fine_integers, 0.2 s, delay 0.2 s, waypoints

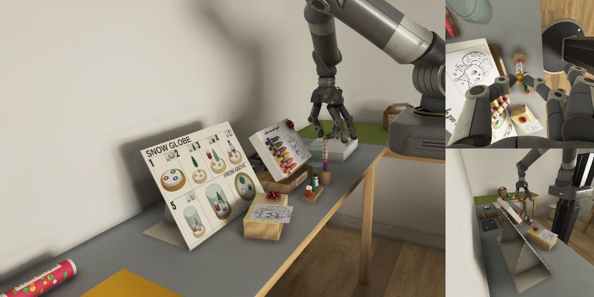R 423 -146 198, 0 0 -100, -97 25 0, 14, tips 0 -20 175, 30 94 176, 0 17 178, -30 95 176. Camera 4 1113 518, 56 -79 -27, -82 -56 -6
42315,-14554,19795,19150,-24849,22,1358,0,-1998,17494,3034,9441,17594,0,1690,17778,-3034,9509,17608

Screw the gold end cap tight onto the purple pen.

42265,-14564,19625,17691,-25903,16,8,0,-983,17092,3034,9446,17588,0,55,17141,-3034,9494,17627
